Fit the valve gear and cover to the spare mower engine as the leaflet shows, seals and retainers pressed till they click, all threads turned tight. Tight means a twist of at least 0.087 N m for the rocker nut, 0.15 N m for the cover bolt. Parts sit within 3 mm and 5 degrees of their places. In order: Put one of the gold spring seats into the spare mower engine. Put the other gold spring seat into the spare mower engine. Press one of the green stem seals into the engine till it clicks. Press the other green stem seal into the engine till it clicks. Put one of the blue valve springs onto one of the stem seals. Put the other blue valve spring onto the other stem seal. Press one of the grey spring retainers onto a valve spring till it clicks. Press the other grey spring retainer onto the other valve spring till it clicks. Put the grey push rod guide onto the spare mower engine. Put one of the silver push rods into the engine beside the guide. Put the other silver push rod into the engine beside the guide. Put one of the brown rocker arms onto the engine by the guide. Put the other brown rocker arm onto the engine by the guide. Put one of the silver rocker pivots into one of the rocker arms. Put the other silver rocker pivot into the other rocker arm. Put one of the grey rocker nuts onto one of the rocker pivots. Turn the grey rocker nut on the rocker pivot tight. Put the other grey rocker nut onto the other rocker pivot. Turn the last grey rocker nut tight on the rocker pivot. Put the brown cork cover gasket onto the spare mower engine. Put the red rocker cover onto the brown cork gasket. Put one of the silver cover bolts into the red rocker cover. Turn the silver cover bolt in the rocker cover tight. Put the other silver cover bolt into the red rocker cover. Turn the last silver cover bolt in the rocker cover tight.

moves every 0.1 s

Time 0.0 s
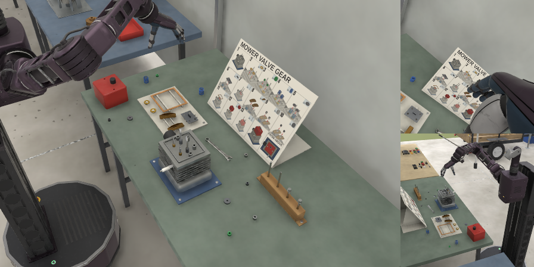C545 R472670523500600500588500548081t513490603i518589604m503590605r489590602l476588586e427635449

R499500501
Rm500499500
Ri498500500m500484499r500491501l500498501
Ri496500500m500463488r500464495l502480506
Ri496500500m501453468r502446473l505455497
Ri497500500m502464463r502456456l506448473
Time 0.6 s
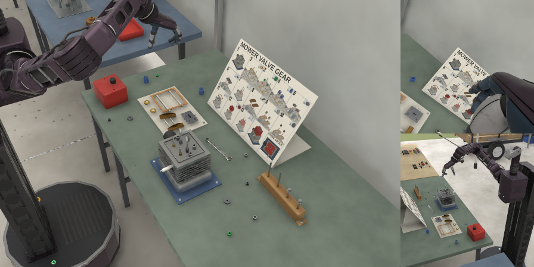C545 R472670523500600500588500548069t513490603i514589604m504553593r489554596l478566591e427635449

Rm501484473l503467461
Rm501496488l502489470
Rm500499494l500500486
Rm500500496r500501496l501500495
R499496501l500501497
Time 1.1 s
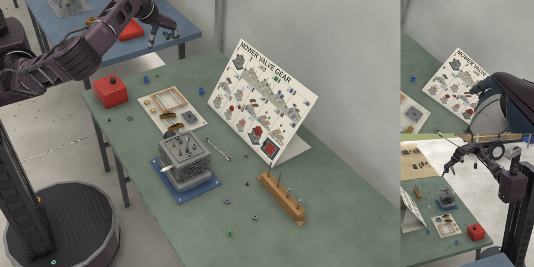C545 R472670523500600500588500548061t513489603i513589604m505537563r491533558l482532551e427635449

R499489501r500501497e500491499
R499480501e500482499
R498474501e500476499
R498472500e499475499
R499473500e499476499
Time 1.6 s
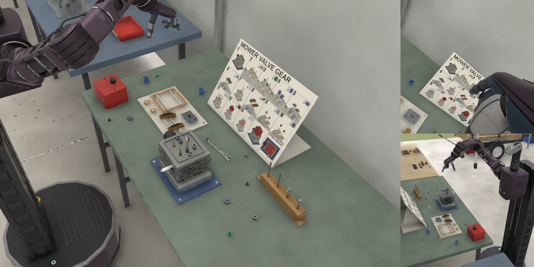C545 R472660523500600500588500548061t513489603i513589604m505537563r491534556l482533550e427627450

R499478500e500477499
R499486501e501483498
hold
R499499501
hold
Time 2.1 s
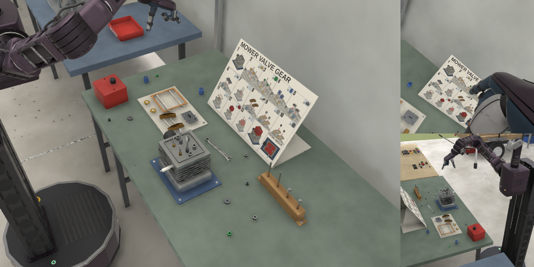C545 R472654523499600500588500548061t513489603i513589604m505537563r491534556l482533550e427620449

hold
hold
B500499499
B498493489
B495481472
B491469455
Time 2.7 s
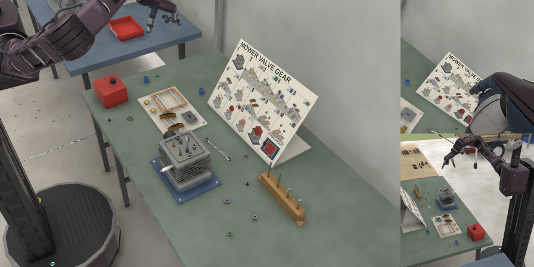C545 R473654520500600499589501546061t513489603i513589604m505537563r491534556l482533550e426620443

B489463445
B488461442
B490466449
B493476463
B497490483
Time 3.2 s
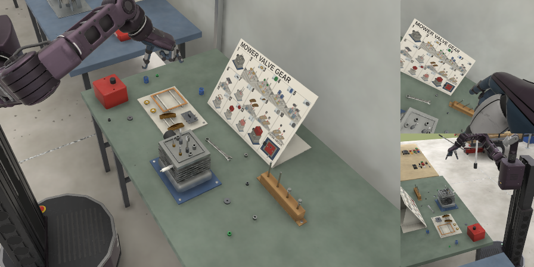C545 R475654470500600501596500528061t513489603i513589604m505537563r491534556l482533550e415620410

hold
hold
hold
hold
hold
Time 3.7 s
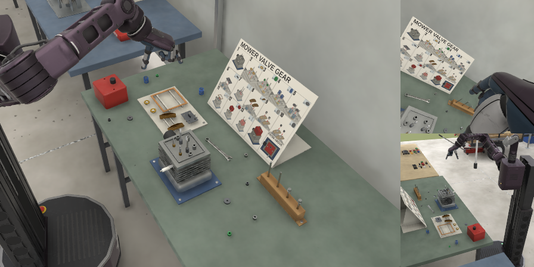C545 R475654471500600500596500527061t513489603i513589604m505537563r491534556l482533550e415620409

hold
hold
hold
hold
hold
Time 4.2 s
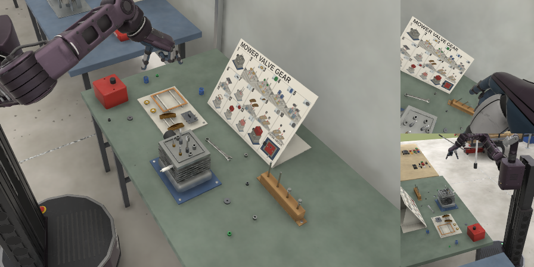C545 R475654471500600500596500527061t513489603i513589604m505537563r491534556l482533550e415620409

hold
R498500503501500500500
R497502509502499502500
R495505516505498504500
R492507524508498507500
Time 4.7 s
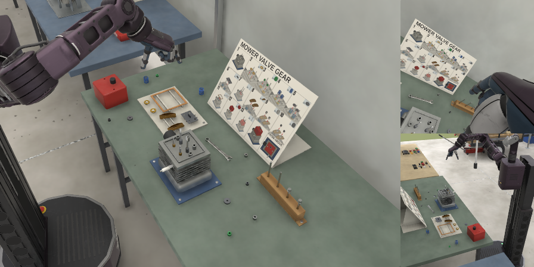C545 R474655474497600503596502529061t513489603i513589604m505537563r491534556l482533550e416620410

R489509532512497510500e508501508
R486510540515497513500e510501510
R483510546518497516500e512503512
R479510553521498519500e515506514
R476508558524499523500e517508516
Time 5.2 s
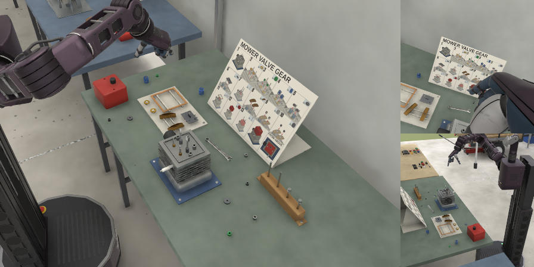C545 R466660494474593528592516535061t513489603i513589604m505537563r491534556l482533550e421621415

R473505563527501527500e519510519
R473500565528504531500e520513521
R473496567529507535500e522516523
R476492566530510540500e523519525
R482490565530513545500e523523526
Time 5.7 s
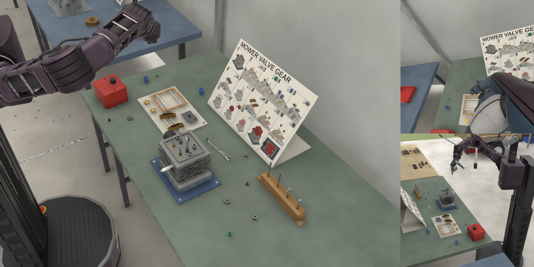C545 R453658526439546565579545542061t513489603i513589604m505537563r491534556l482533550e431627427

R491489562528517549500e523528529
R500492558525521553500e522532531
R509499553521524557500e520536530
R518510548518526561500e518539532
R524522543512528562500
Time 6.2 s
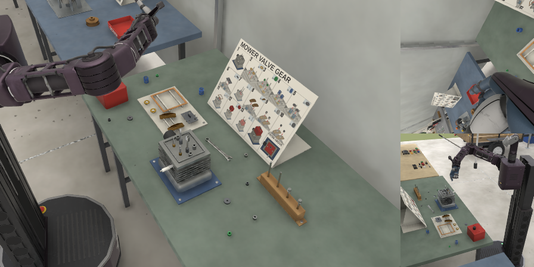C545 R454653552457472586541579546061t513489603i513589604m505537563r491534556l482533550e441642442

R525537540506530562500
R520552535500530562500e507535534
R510568530494530562500e504537535
R496582524488528563500e501538535
R476591519482525563500e498539536
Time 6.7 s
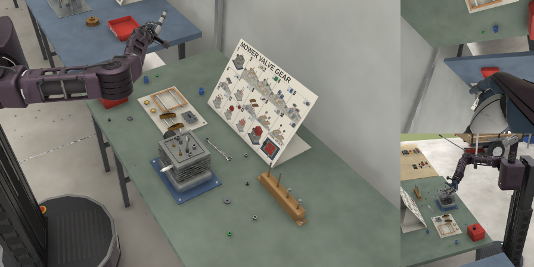C545 R466681570549476584464582544061t513489603i513589604m505537563r491534556l482533550e444659459

R455592512477521562500e494538535
R435589505473517560500e491537534
R418576498470512558500e488534534
R418558493471511554500e488529529
R455528493479520543500e492516517
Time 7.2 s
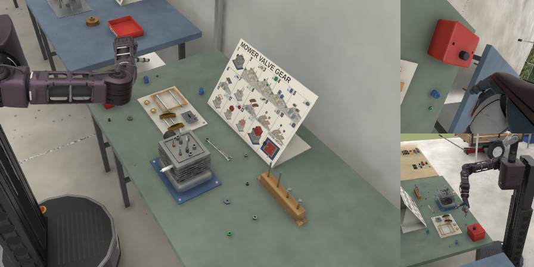C545 R435724571548566557413534534061t513489603i513589604m505537563r491534556l482533550e440677475

R498506495487532532500
R523495496491539525500
R526493497493539522500
R523493498494537520500
R519494498495534519500
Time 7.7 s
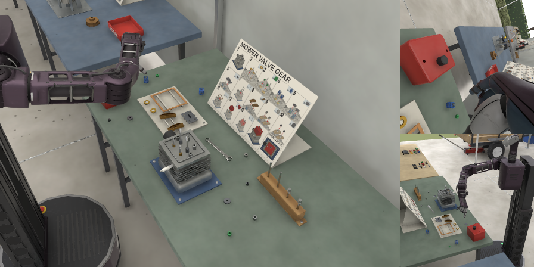C545 R439725568534591522433508573061t513489603i513589604m505537563r491534556l482533550e439678477

R516494498496531517500
R515494498497529516500
R514494499498526514500
R511495499498523513500
R509495499498519511500
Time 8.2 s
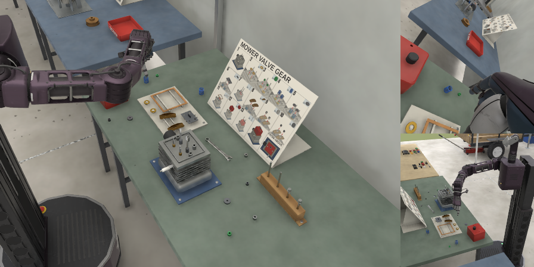C545 R447723566511599503479500598061t513489603i513589604m505537563r491534556l482533550e439677477

R507496499499516509500
R506496500499512506500
R504498500499509504500
R501498500500505502500
R499499500500502501500
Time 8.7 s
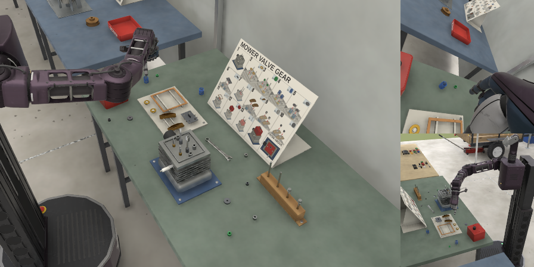C545 R449722566500600500498500600061t513489603i513589604m505537563r491534556l482533550e439676477

hold
hold
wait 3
R498499501
hold
hold
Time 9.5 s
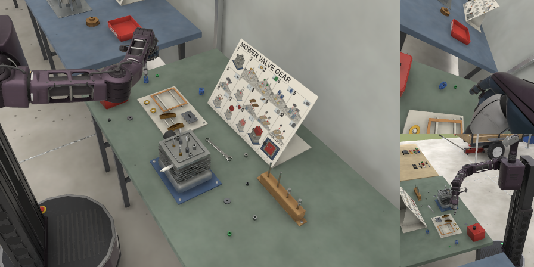C545 R449721566500600500498500600061t513489603i513589604m505537563r491534556l482533550e439676477

hold
R499508500t500505501i500495501
R499519500t500510499i500489497
R499534500t500511495i500487492
R499544501t500513489i500487487
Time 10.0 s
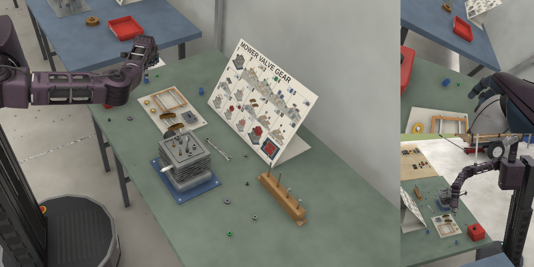C545 R449730566500600500498500600043t513501601i513575599m505537563r491534556l482533550e438680478

R499552501t500511488i500489490
R499553501t500512491i500490494
R498548500t500503499i500499500
R499539500t500510498i501491497m500500498r500500498l501500499
R499528500t500503499i500498500m501500500r501500500l501500500
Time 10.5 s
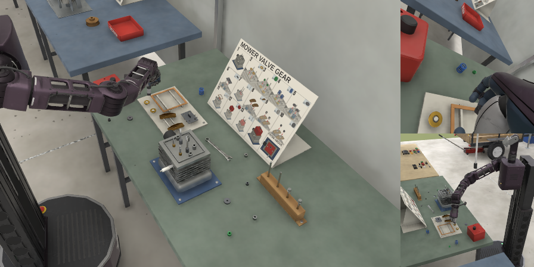C545 R449753566500600500498500600023t513515592i514562591m505537562r491534555l482533550e432693481

R499520500t501511496i502489496m500500499r500500499l500500499
R499510500t501500499i500502501m500500501r500500501l500500501
R499504501t501503499i501495499m500500499r500500499l500500499
Rt500496501i499505502m500500501r500500501l500500501
hold
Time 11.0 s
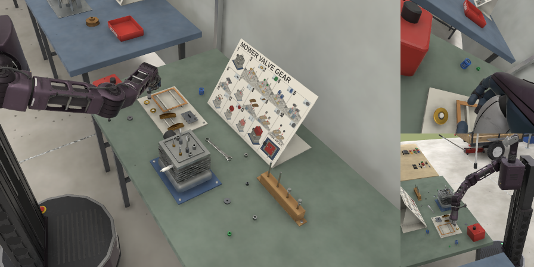C545 R449757566500600500498500600017t514519590i514558591m505537562r492534555l482533549e430696483

R499499500
R496503500
R492510500
R489517501
R491521501
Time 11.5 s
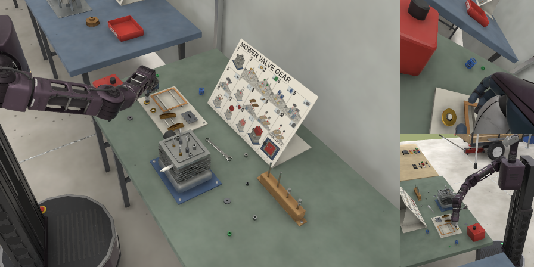C545 R447761566500600500498500600022t514516591i514563592m505537563r492534556l482533550e429698483

R494520501
R497516500
R498511500
R499508500501501500500
R499506500
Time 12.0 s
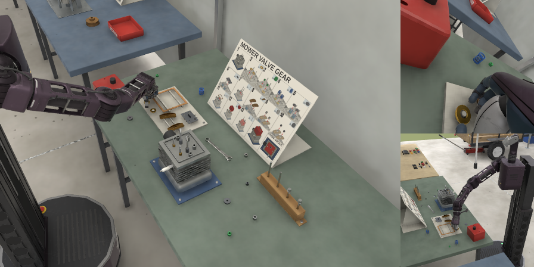C545 R446768566500600500499500600022t514516591i514563592m505537563r492534556l482533550e425702485

R499505501
hold
hold
hold
Rt501505500i501495500
hold
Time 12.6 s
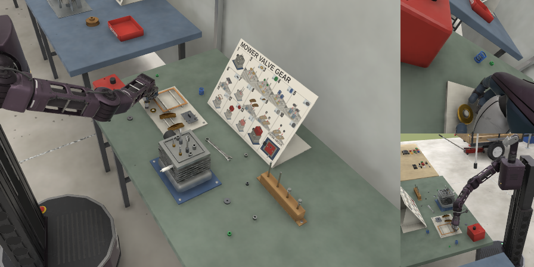C545 R446769566500600501499499600020t514517591i514562592m505537563r492534556l482533550e424702485

Ri501495500
Ri500495500
Rt500502500i500495500
Rt499498500i500495500
Rt499499500i500499500
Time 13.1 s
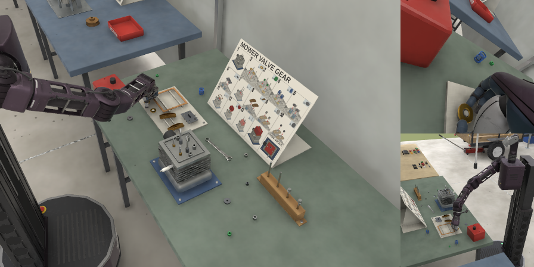C545 R446769566500600501499499600013t514520591i515554592m505537563r492534556l482533550e424702485

Rt500502499i501498499m500500499r500500499l500500499
R499499500t501504498m500500497r500500497l501500498
R499497500t501505498i501496498
R500495500t500503499m500500497l501500498
R500493500m500500497r500500498l500500498
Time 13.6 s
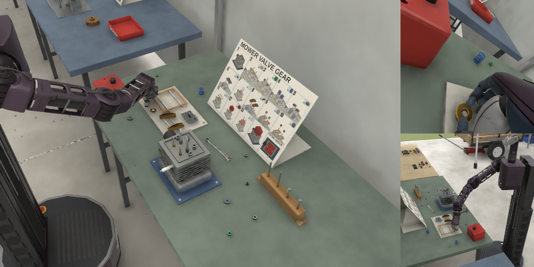C545 R446769566500600501499499600010t515523590i515553591m505537560r492534553l483533548e425702485

R499490500i500496499r500500498l500500498e507492496
R499487500m500500497r500500498l500500498
R499489499
R499494499
Rr500501499l500501499
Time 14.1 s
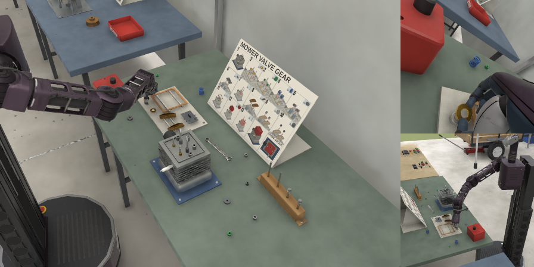C545 R446764566500600501499499600010t515523591i515553591m505537556r492534551l482533546e428699483

hold
hold
R497489498500502500500
R495479493500505500500
R492472486499512500500
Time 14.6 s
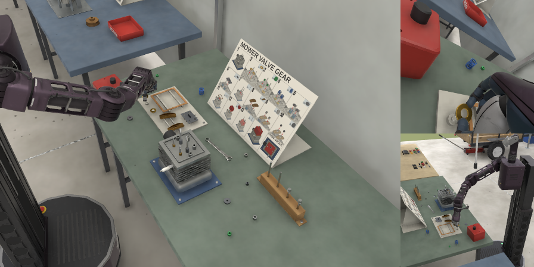C545 R445760565500600501502499600010t514523591i515553591m505537556r492535550l482534545e430697480

R489473479499518500500
R486471471499525500500
R484470464499529500500
R486470459500532500500
R488472456500533500500
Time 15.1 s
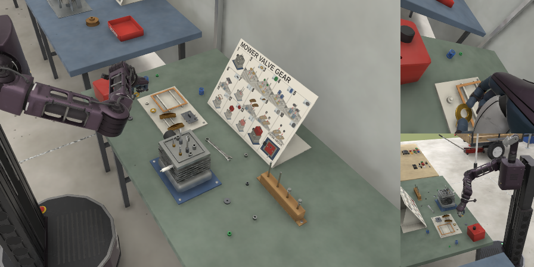C545 R439745548501600500547500588010t514523591i515553591m505537556r492535550l482534545e436696462

R491475453499533501500e502499470
R494477453498533501500e508484475
R497478452498533502500e519453482
R500480452498532502500e525422491
R506481450498532502500e521409496
